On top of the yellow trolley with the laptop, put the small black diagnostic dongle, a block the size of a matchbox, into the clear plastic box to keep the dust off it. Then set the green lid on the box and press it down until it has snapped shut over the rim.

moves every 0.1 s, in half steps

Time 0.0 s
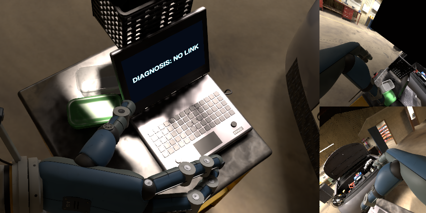C563 R515646311561537570578487439153t526483696i537667699m507668700r478668694e373553283 L381678390586551496499494400154t526517696i537333699m507332700r478331694e247578393

R496496499 L496498499
Ri499500500m500497500
Ri496500500m500469498r500484502
Ri493500499m501430477r500434490
Ri492500499m503415440r502407454
Ri494501499m503439433r504421417
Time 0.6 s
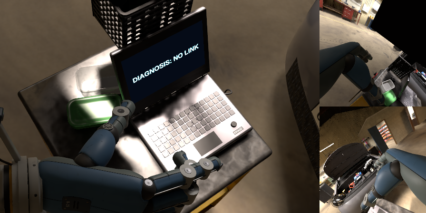C563 R514647311561537570578487439122t526483696i530667698m508595673r478600680e373553283 L381678390586551496499494400154t526517696i537333699m507332700r478331694e247578393

Rm503475453r504465427
Rm501494482
Rm500498490r500500489
Rm500500493 L498496499
Rr500500499
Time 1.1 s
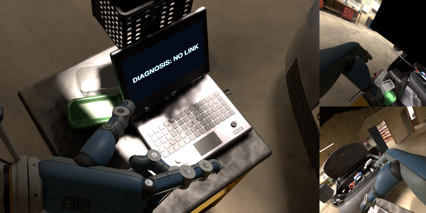C563 R514647311561537570578487439110t526482696i527668697m510570621r482564607e373553283 L381678390586551496499494400154t526517696i537333699m507332700r478331694e247578393

R496498501t500504501i499488502
R491506515491496496500t500512502i499480503 L494496501
R485516531482492494500i500483501 L491498506500498500500
R480528551471488491500t500514500i500488500 L485498516500496500500
R475536564464484488500t500511500i500496500e490542573 L481498523500494500500
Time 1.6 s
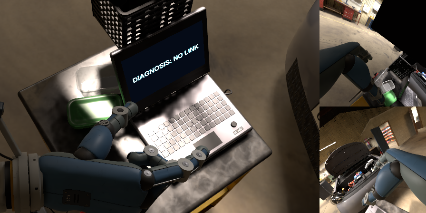C563 R513649315559541569580481443086t527496698i527646700m511570620r482565607e372556288 L380678391586552497500494400154t526517696i537333699m507332700r478331694e246578393

R470542569459482486500t500510500i500496500e498536558 L477496531500494500500
R468546570459480486500t500501500i500495500m500500499e510526539 L474496535500492500500
R465548565459480486500t500509501i501486500m500500496r500500497e519518526 L469496539500492500500
R462548563461478483500t499500500i500499500m500499500r499500500e525514518 L467496539500490500500
R459546560461478483500t500511500i500493500m500500498r500500498e532510511 L465496540502490500500
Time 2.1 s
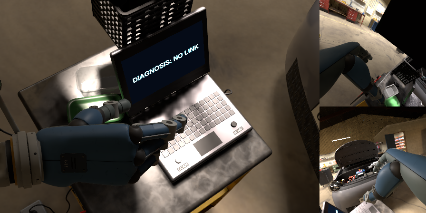C563 R508659328556554563583461460070t527507699i527635700m511570618r482565605e372561296 L376678398586552500504494400154t526517696i537333699m507332700r478331694e241578394

R457548560461476483500t500500499i499507500m500500502r500500502e537510507 L465498542500488500500
R457548558463476483500e540508504 L465498542500490500500
R457548556463476483500e546508503 L469498539500490500500
R456548553465476482500e549508500 L470498535500490500500
R453548551465474482500e550510502 L474498527
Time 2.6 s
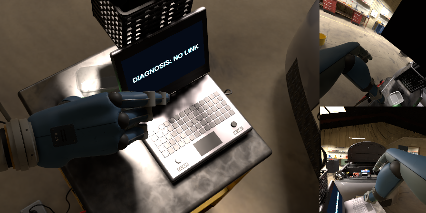C563 R499671341555565553580441489072t526508698i526641700m511570619r481565607e377562297 L369678408586551507512493401154t526517696i537333699m507332700r478331694e235579394

R452550547465474482500e542518512 L478496520500494500500
R452550547466472480500e539520517 L485496512
R452550545466472480500e535524522 L489498507502496500500
R452550545466472480500e536524520
R451552543466474480500e531524523
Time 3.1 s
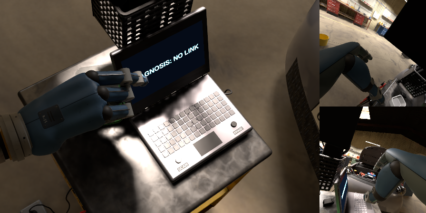C563 R490682350556570545570431520072t526508698i526642700m511570619r481565607e382566300 L366678411585551509514494401154t526517696i537333699m507332700r478331694e232580395

R451550543468474479500e534524520
R449552542468472481500e531526523
R449552542468472481500e532526519 L500496498
R451552541466472480500e528526522
R451554541466472480500e532526519
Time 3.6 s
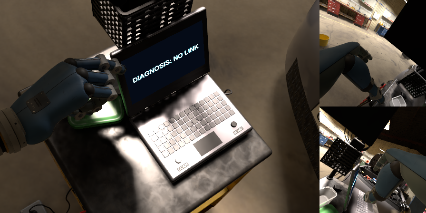C563 R480693359559571538553430548072t526508698i526642700m511570619r481565607e386570305 L366678411585551510515494401154t526517696i537333699m507332700r478331694e233580395

R453554541466472480500e526528522
R453556543466472480500e530528521
R455556544468474479500e524530523
R455558544468474479500e528530522
R457560544466474480500e522532523
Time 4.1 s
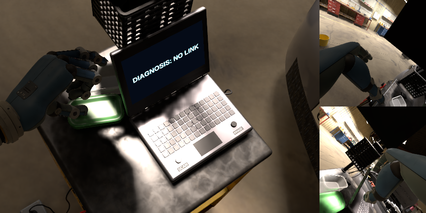C563 R472704367563571532534438570072t526508698i526642700m511570619r481565607e390576309 L366678411585551510515494401154t526517696i537333699m507332700r478331694e233580394

R460562547466474482500e524532523
R463564549465474482500e521534526
R463566551465474482500e525536525
R466568552464474480500e519540528
R468570553466474480500e522544530
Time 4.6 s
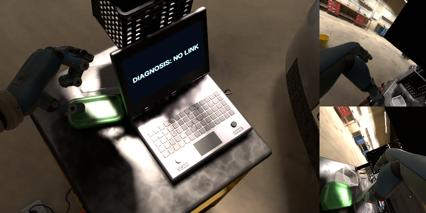C563 R465718379569568525510457590072t526508698i526642700m511570619r481565607e392582314 L366678411585551510515494401154t526517696i537333699m507332700r478331694e233580395

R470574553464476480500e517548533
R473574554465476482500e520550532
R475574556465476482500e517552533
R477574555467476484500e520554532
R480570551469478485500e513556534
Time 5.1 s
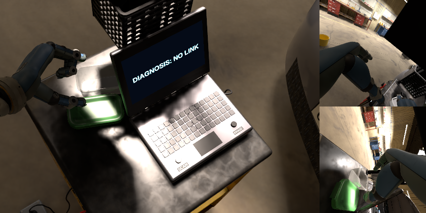C563 R460734390575564518491483598072t526508698i526642700m511570619r481565607e393591321 L366678411585551510515494401154t526517696i537333699m507332700r478331694e233580394

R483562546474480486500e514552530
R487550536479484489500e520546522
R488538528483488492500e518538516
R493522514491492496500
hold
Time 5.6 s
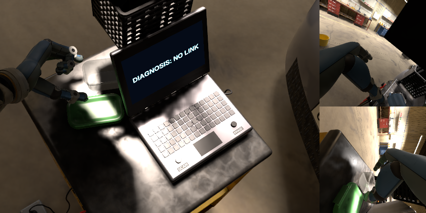C563 R458745398579560516480500598072t526508698i526642700m511570619r481565607e394598325 L366678411585551510515494401154t526517696i537333699m507332700r478331694e233580394

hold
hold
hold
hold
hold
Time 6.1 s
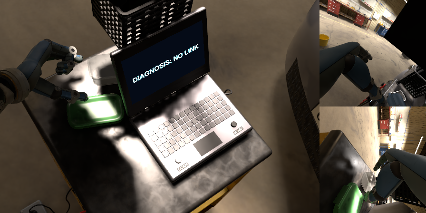C563 R457745398578560516479500598072t526508698i526642700m511570619r481565607e395598325 L366678411585551510515494401154t526517696i537333699m507332700r478331694e232580394

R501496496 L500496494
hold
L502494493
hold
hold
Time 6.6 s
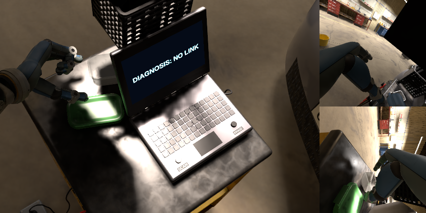C563 R458745398578560517479500598072t526508698i526642700m511570619r481565607e395598325 L366678411585551510515494401154t526517696i537333699m507332700r478331694e233580394

hold
hold
R512502514t500503500i500499500
R524506531500498500500t500507500i501495500m500500497r500500497
R536510543500496500500t500503500i500499500m501500500r500500499
R538510544t500499500m500500501r500500501
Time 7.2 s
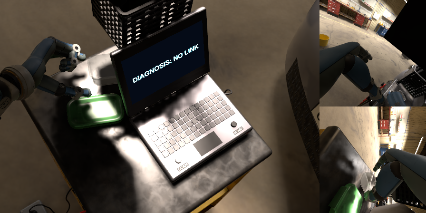C563 R460746402578560517479500598066t527513698i527638700m511570618r481565605e397601326 L366678411585551510515494401154t526517696i537333699m507332700r478331694e233579394

R543510541i500501500r500500502 L501498496
R546510534r500500501
R550510527
R552510520502500500500
R551510514
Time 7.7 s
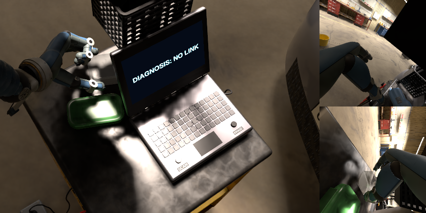C563 R470749409578560517478501598069t526510698i526640700m511570620r481565607e402606327 L366678411585551510515494401154t526517696i537333699m507332700r478331694e233579394

R546506511
R530504505
hold
hold
hold
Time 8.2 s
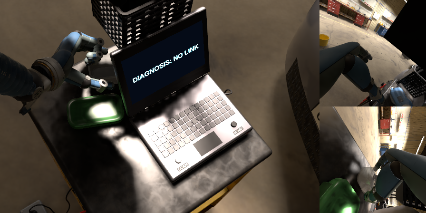C563 R476751411578560517478501598069t526510698i526640700m511570620r481565607e406609326 L366678411585551510515494401154t526517696i537333699m507332700r478331694e233579394

hold
hold
Rt500506500i500496500
hold
Rt500506500i500495500
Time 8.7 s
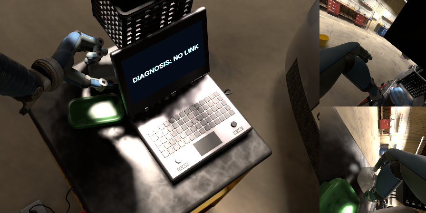C563 R476751411578560517478500598063t527514698i527637700m511570620r481565607e406609326 L366678411585551510515494401154t526517696i537333699m507332700r478331694e233580394

Rt500505500i500495500
Rt500504500i500495500
Rt500504500i500495500
Rt500504500i500495500
Rt500499500i500499500
Rt500505500i500495500m500500498r500500498
Rt500511499i501490499m500499495r500500495
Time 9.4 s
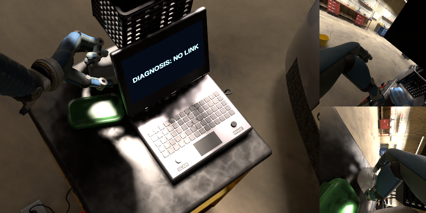C563 R476751411578560517478500598056t527519698i526630700m511570620r481565607e406609326 L366678411585551510515494401154t526517696i537333699m507332700r478331694e233580394

Rt500516499i501486499m500499495
Rm500500495r500500495
Rt501516499i501485499m500500495r500500495
Rt501515499i501485499m500500495
Rm500500495r500501496
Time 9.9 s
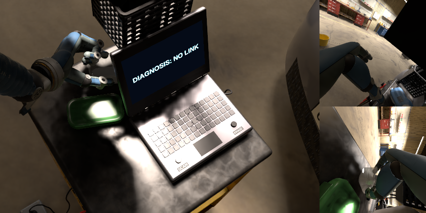C563 R476751411578560517478500598047t527525698i527625700m511570611r481565598e406609326 L366678411585551510515494401154t526517696i537333699m507332700r478331694e233580394

Rm500500495r500501496
Rt500516498m500500495r500501496
Rm501500495r500501496
R497494495
R483480482i502485498m500502497r500502497
